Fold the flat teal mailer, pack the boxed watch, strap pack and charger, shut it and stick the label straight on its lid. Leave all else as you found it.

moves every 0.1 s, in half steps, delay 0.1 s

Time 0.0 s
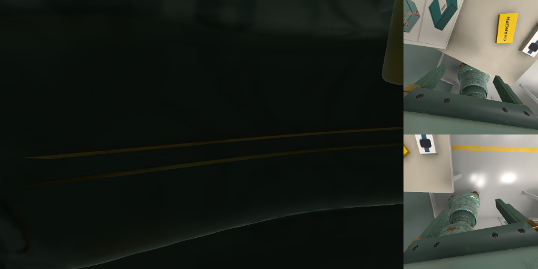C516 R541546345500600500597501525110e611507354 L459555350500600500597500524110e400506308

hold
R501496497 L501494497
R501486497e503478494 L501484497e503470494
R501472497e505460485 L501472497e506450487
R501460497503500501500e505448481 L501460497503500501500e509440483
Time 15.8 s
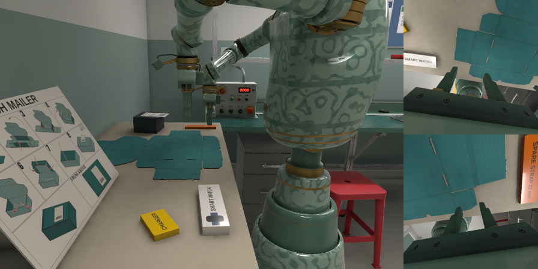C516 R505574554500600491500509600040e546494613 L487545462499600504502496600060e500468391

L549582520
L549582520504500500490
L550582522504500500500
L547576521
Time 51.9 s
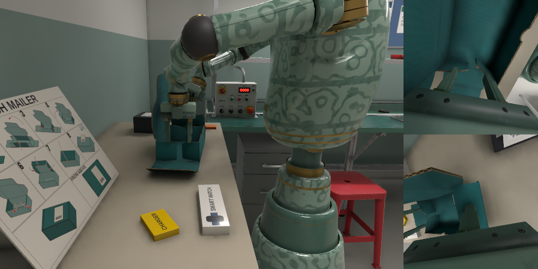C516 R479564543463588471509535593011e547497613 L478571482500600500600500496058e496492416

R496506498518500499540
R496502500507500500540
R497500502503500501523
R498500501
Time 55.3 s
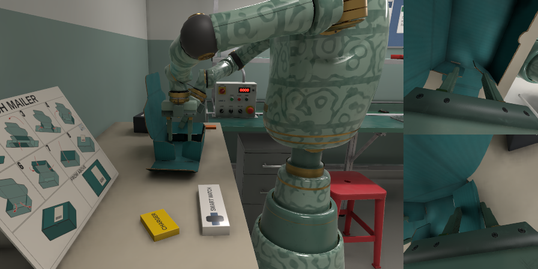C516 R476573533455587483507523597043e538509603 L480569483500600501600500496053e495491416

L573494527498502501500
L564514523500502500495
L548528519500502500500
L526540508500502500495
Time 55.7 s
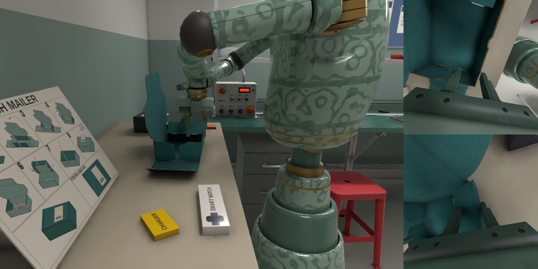C516 R476573533455587483507523597043e538509603 L494569488499600500600501494043e495490419

L508546502
L500530500
L500510500
hold
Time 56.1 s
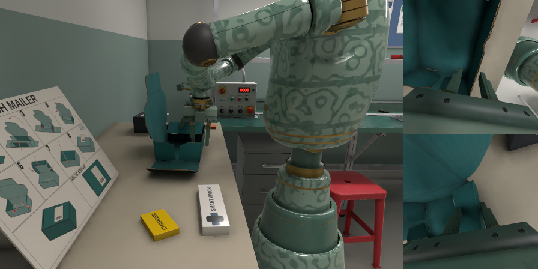C516 R476573533455587483507523597043e538509603 L496576489499600500600501493038e496495421

L502500499500500500495
hold
L500500500500500500495
hold
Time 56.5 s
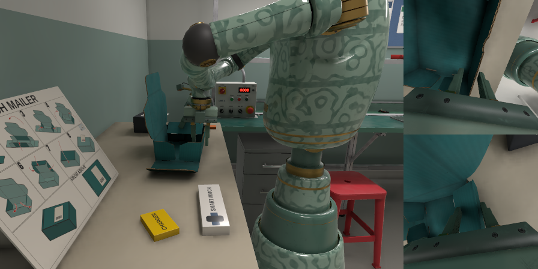C516 R476573533455587483507523597043e538509603 L496576489499600500600501493028e496495421

L500500500500500500495
hold
L500500500500500500495
hold
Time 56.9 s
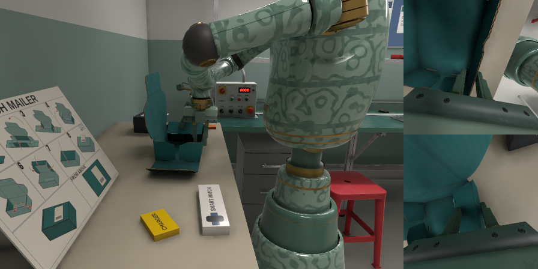C516 R476573533455587483507523597043e538509603 L496576489499600500600501493018e496495421

L500500500500500500495
hold
L498500501500500500496
hold
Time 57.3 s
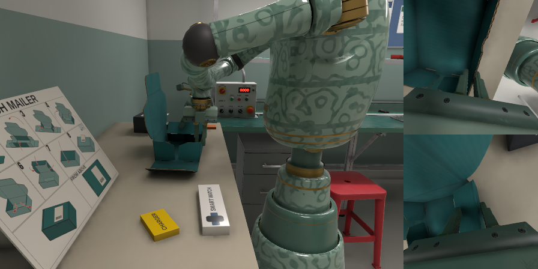C516 R476573533455587483507523597043e538509603 L496576489499600500600501493009e496495421

L500500500500500500497
hold
L500500500500500500497
hold
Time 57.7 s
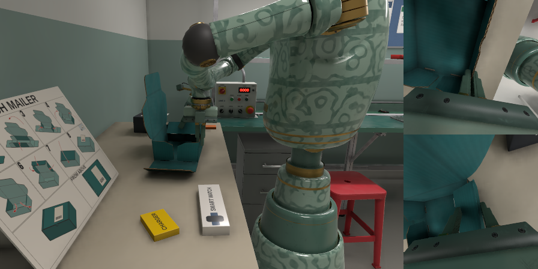C516 R476573533455587483508523597043e538509603 L496576489499600501600501493003e496495421

hold
R499498498491500496505 L500500500500498500504
R499496494482498492515
R499492491476498491500
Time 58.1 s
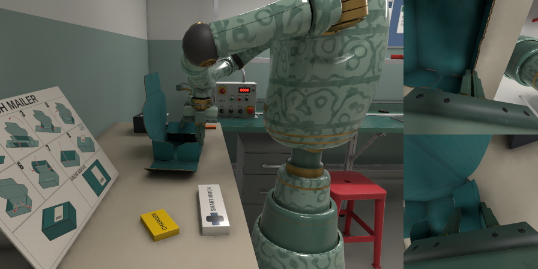C516 R476573533456587478508528596058e539508603 L496576489498600501600502492003e496495421

R498490489474498492503
R498490485485498495500 L502500499499498498500
R498494485498498497496
R497508488511500498500
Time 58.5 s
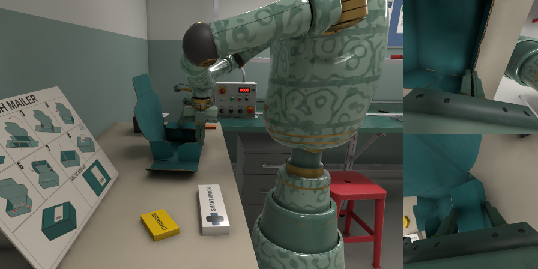C516 R475571530461586466508540591062e540506605 L496576489499600501600501493003e496495421

R498518497521502500500
R498518501516502500500
L500500500
hold
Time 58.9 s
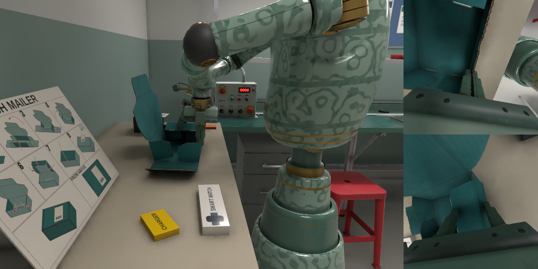C516 R475572529461588473509532594059e536508602 L496576489498600500600502493003e496495421

hold
hold
R499516505
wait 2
L500500500499498498515
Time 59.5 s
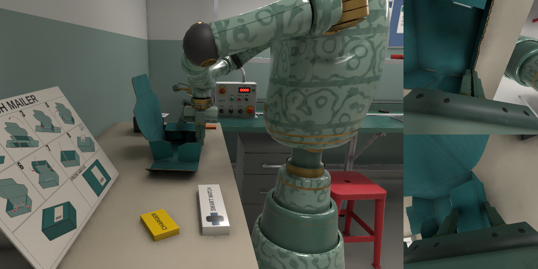C516 R475572529461588473508533594059e536508602 L496576489498600500600502493003e496495421

hold
hold
L498500501500500500500
L497478499
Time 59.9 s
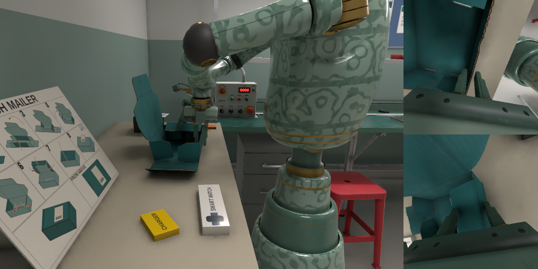C516 R475572529461588473508533594059e536508602 L496576489499600500600501494018e496495421

L497442495
L476436482500500500534
L443466468
L419492459499500498540
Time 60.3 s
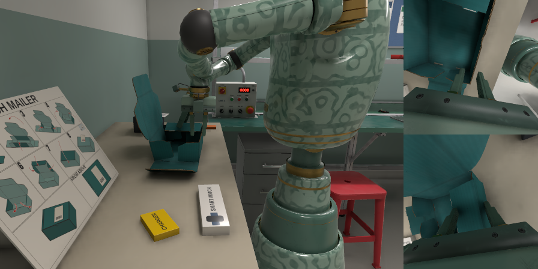C516 R475572529461588473508533594059e536508602 L492566486498600500600502493044e495489418

L414500455499500498538
L433500465500500500500
L468502481
hold
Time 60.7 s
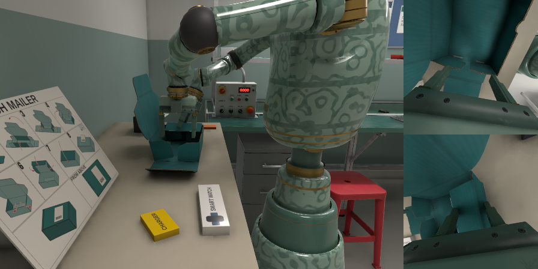C516 R475572529461588473508533594059e536508602 L477566478499600500600501493090e495488412

L498500501
hold
L491506501500500500468
L476516498
L474520499
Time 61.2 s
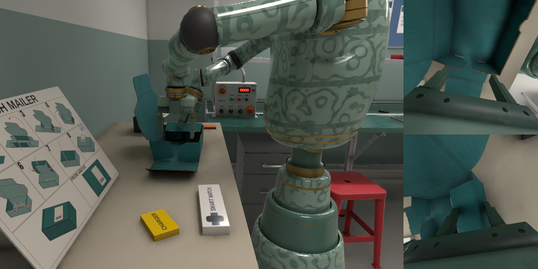C516 R475572529461588473508533594059e536508602 L476566478499600500600501494083e495489412

L484520500
R499506505500500500504 L496514500
R497498506487500501500
R497494506484500500500 L502512499
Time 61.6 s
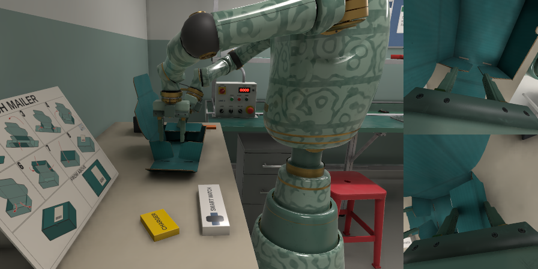C516 R475572529461588472508534594059e537508602 L473569478499600500600501493057e496491413

R498494504 L508514498
R498498501498500501500 L512518497
L514518496
L514520496
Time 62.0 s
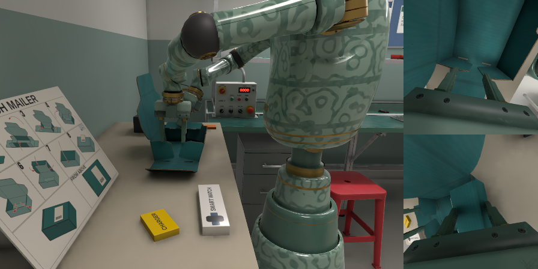C516 R475571530461585465508541591063e539507605 L473570478498600501600502493057e496491412

L517522497
L519526496
L519532496
L517534497
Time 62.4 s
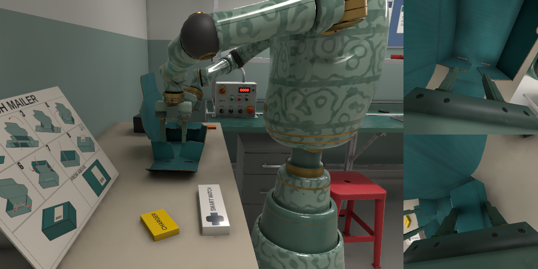C516 R474571530461585465508541591063e539506605 L474570478498600501600502494055e496491412

L517534497
hold
hold
hold
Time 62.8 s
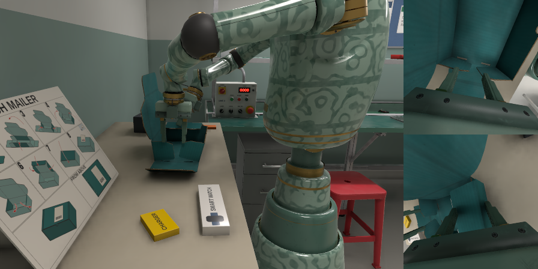C516 R474571530461585465508541591063e539507605 L474570478498600501600502494054e496491412

hold
hold
R502498499
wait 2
L512520497
L508506498499500498508
L506492499
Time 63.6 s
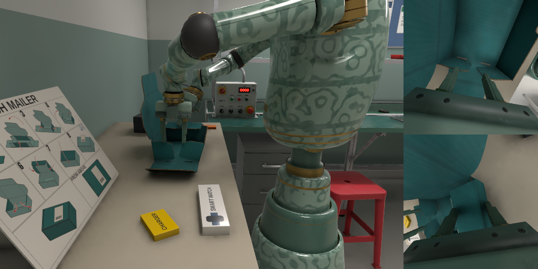C516 R475571530461585465508541591063e539507605 L474570478499600500600501494055e496491412

L511486498499500498537
L506484499500500500500
L506492499
L504498500
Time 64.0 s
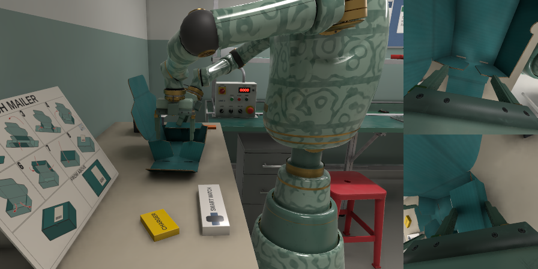C516 R475571530461585465508541591063e539506605 L475567478499600500600501494098e496489412

hold
hold
L503504501500500500493
L505508501
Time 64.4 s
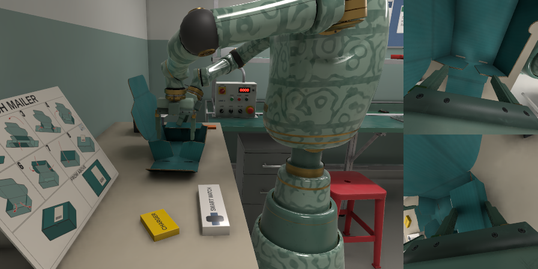C516 R475571530461585465508541591063e539506605 L476567478499600500600501494096e495489411

L505510501
L503510501
L500510500
L500514500
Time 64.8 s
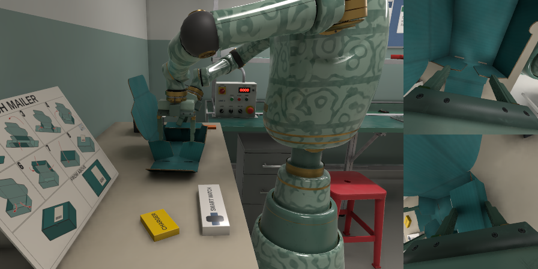C516 R475571530461585465508541591063e539506605 L476568478499600500600501494091e496490412

L502514499
L502516499500500500494
hold
L502516499501500502492
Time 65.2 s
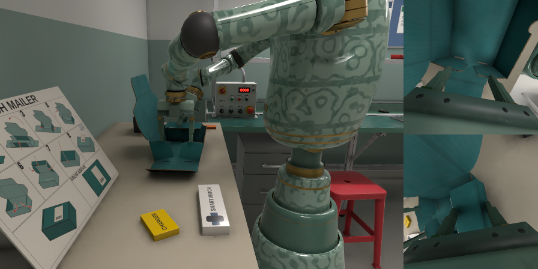C516 R475571530461585465508541591063e539506605 L476569478499600500600501493083e496490412

L502518499
L503516498500500500493
L503518498
L502516499500500500494
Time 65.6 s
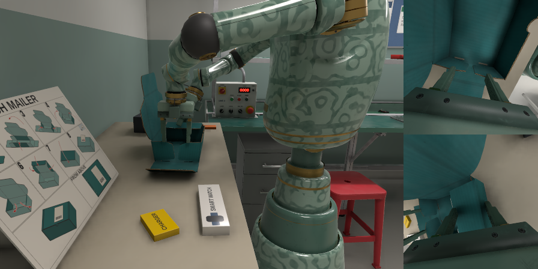C516 R475571530461585465508541591063e539506605 L476570478499600501600501493068e496491412

L502518496
L501518497500500500494
L502520496
L502518499499500498497
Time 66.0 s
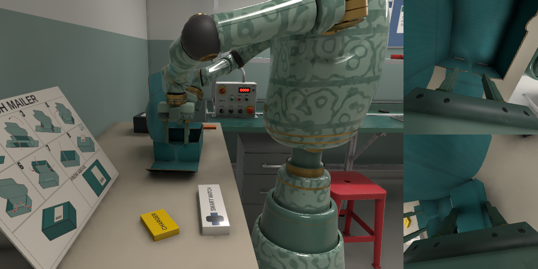C516 R475571530461585465508541591063e539506605 L476571478498600501600502493054e496492412

L502522499
L502522499
hold
L502522499
hold
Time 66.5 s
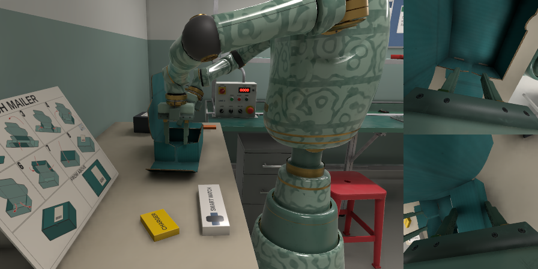C516 R475571530461585465508541591063e539506605 L476571478499600501600501493049e496492412

hold
R498498497497500499500
R497496495496500500496
R495506499506500499500
R493518500520500498496
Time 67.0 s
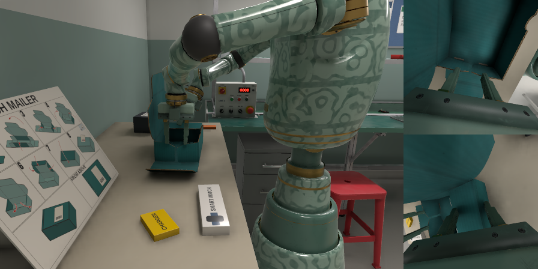C516 R475571529461585464508542591059e539506605 L476571478499600501600502493049e496492412

R490524503519500501500
R490524503514502504493
R490524506517502506500
R489524504523502508497
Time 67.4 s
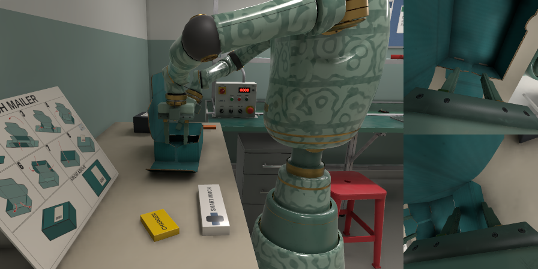C516 R474575530459588477508529595048e536509601 L476571478498600500600502493049e496492412

R490514503515502505500
R494506501505502501500
hold
L501522497
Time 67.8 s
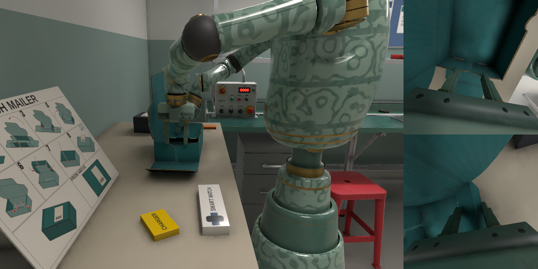C516 R472577531457589485509520598046e534512598 L476571478499600501600501493049e496492412

R497504502503500501487
R498512508515500503500
R498518508526500506490
R494522513527500507490
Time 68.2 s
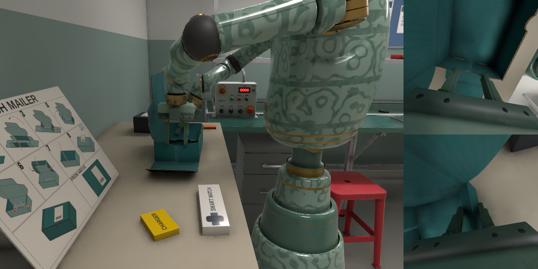C516 R472578533455589493509512599027e534512597 L476571478499600501600501493049e496492412

R490526515522500506490
R491524517513500502484
R491520512
R492516507
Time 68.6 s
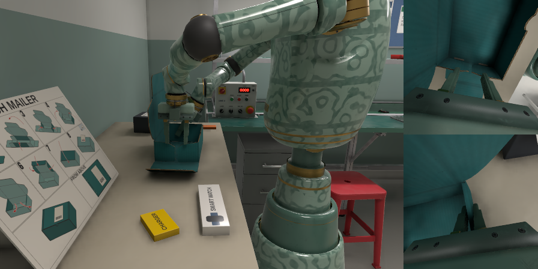C516 R472581534452588504508500600011e532515594 L476571478499600501600502493049e496492412

hold
hold
hold
hold
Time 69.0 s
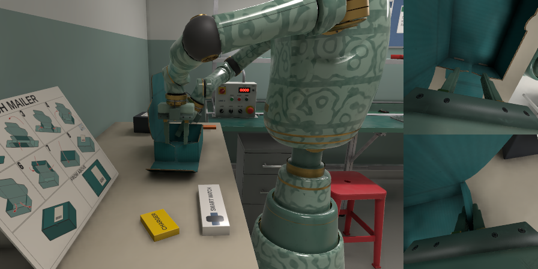C516 R472581535452588503508500600010e533515594 L476571478499600501600501493049e496492412

hold
R493518504
R495524503
R496526505
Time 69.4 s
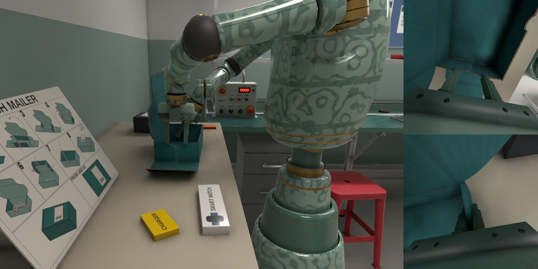C516 R472582535452587504508500600010e533515594 L476571478499600501600501493049e496492412

R498526504e499504494
R498526504e499504494
R499528503e500506493
R499530503e500510493
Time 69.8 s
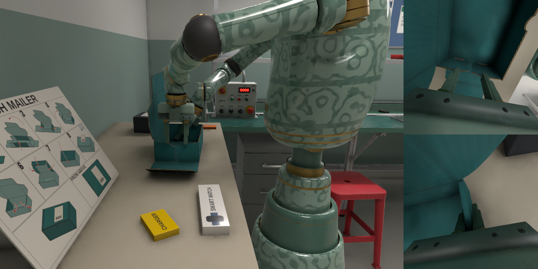C516 R471585535451587504508500600009e533516593 L476571478499600501600501493049e496492412

R499534503e502512492
R498534504e503512494
hold
hold
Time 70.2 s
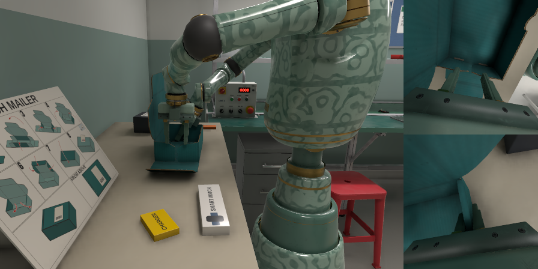C516 R472586535453588504508500600009e532516593 L476571478499600501600502493049e496492412

hold
R496532505
R496534505
hold
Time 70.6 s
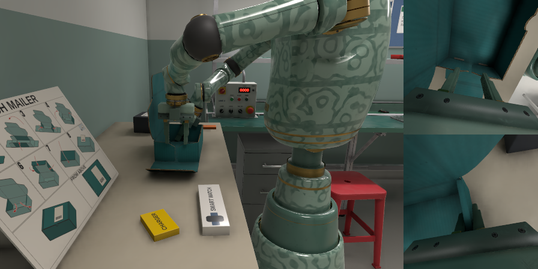C516 R472586535454589504508500600009e532516592 L476571478498600501600502493049e496492412

hold
hold
R497528506501500506504
R497524506
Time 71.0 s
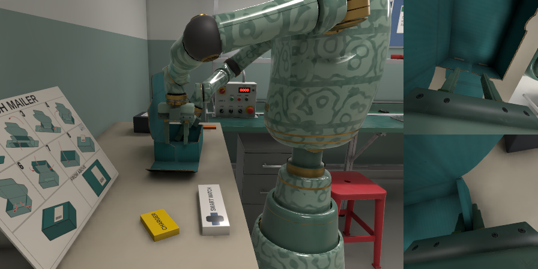C516 R472586535454589504508500600010e532516592 L476571478499600501600502493049e496492412

hold
R495522507
hold
R495522507501500506487
hold
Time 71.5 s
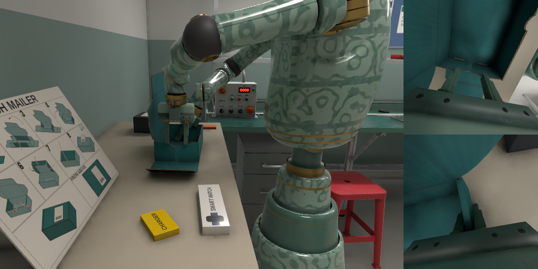C516 R472586535454589504508500600011e532516593 L476571478499600501600501493049e496492412

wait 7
R497526506
hold
hold
R497530506503500505508
R497534506
hold
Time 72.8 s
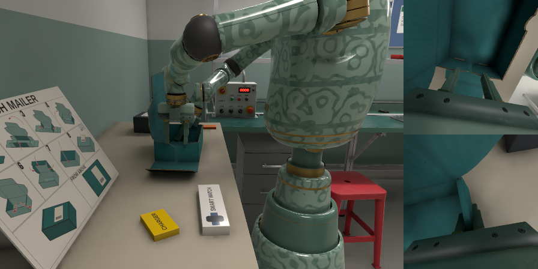C516 R472586535454589503508500600009e532516593 L476571478499600501600502493049e496492412

hold
hold
R497530506501500506510
R495526507501500506504
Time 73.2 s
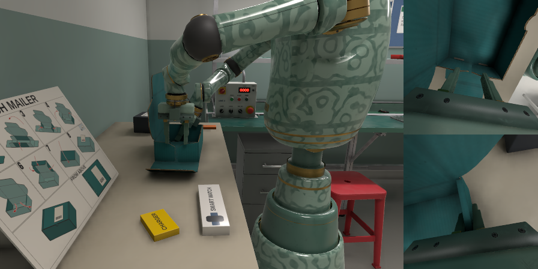C516 R472586535454589503508500600019e532516593 L476571478499600501600502493049e496492412

R495524507
hold
hold
R495526507503500505487
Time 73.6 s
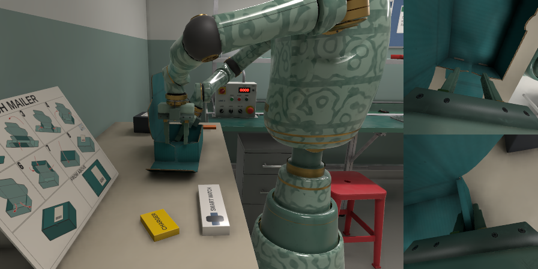C516 R472586535454589503508501600013e532516593 L476571478499600501600501493049e496492412

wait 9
R495528507
hold
hold
R495534507501500506508
R495536507
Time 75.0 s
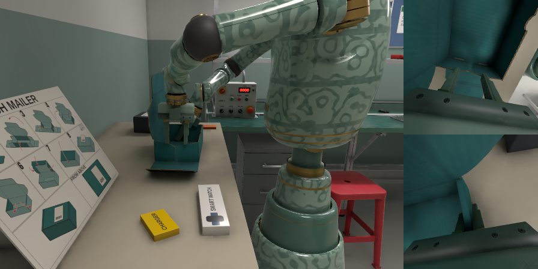C516 R472586535454589503508500600009e532516593 L476571478499600501600502493049e496492412

hold
hold
hold
R496532509503500505510
R496526509503500505504
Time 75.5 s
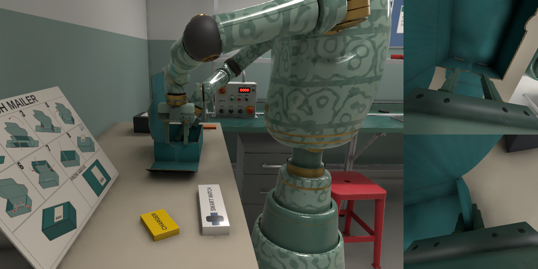C516 R472586535454589503508501600009e532516593 L476571478498600501600502493049e496492412

R495524507
hold
hold
R495524507501500506487
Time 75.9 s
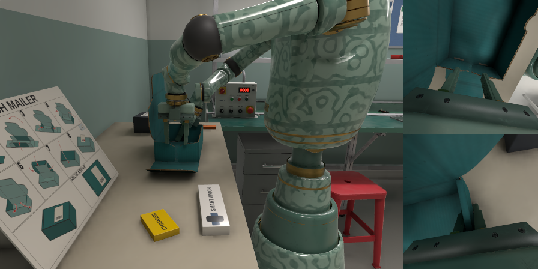C516 R472586535454589504508500600013e532516592 L476571478499600501600501493049e496492412

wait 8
R495526507
R495528507
hold
hold
R495534507501500506508
R495538507
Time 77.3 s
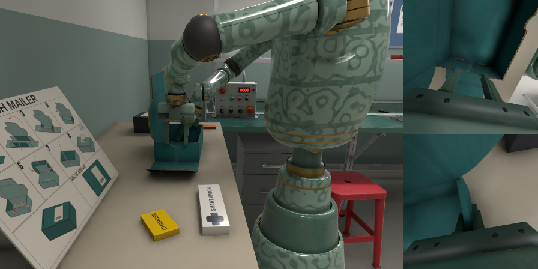C516 R472586535454589503508500600009e532516593 L476571478499600501600502493049e496492412

hold
hold
hold
L501516497497500499508
L501512497
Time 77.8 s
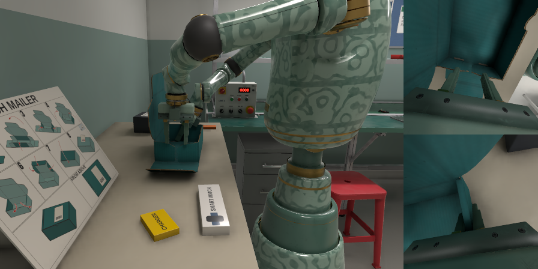C516 R472586535454589503508500600009e532516593 L476571478498600501600502493049e496492412

hold
hold
hold
R495530507503500510490 L502494499
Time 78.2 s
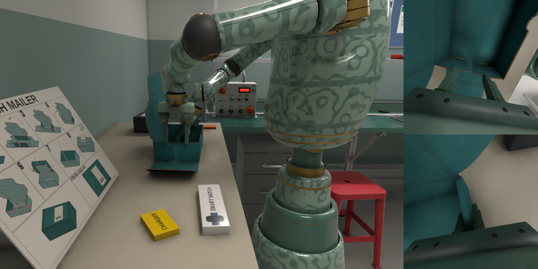C516 R472586535455589503508500600009e532516592 L476571478498600500600502493056e496492412

R495526507 L502476496501496497489
L497476479506474499500
L495490455510452497475
R495524507 L495500443511442496500
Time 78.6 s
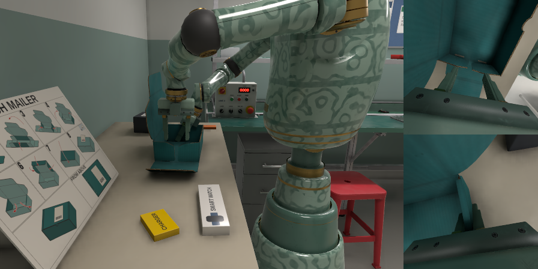C516 R472586535455589503508500600009e532516592 L477567476499600502600501501057e496489408

L495502443513442495463
L496502445512442493500
L496504445510442494500
L493506444511440496500
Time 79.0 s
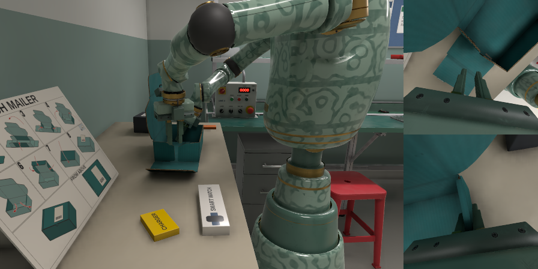C516 R472586535455589503508500600009e532516593 L476567463500599511590495544020e501489393

L493506444513440495500
L493510448513442495500
L494518450511442496496e533502453
L494526453510442494500
